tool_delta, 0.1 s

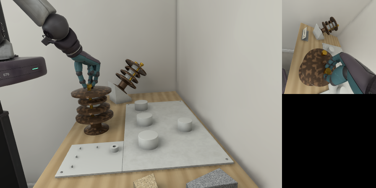R -215 161 720, 0 100 0, 51 0 86, 17, tips 15 30 125, 24 61 125, 6 63 125, -9 40 59, -21 40 53. Base. Camera 1197, -1 28 96, 100 5 0

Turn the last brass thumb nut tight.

R499500500499499564485t502518494i499494498m500492496r500501499l500501499 B500500500
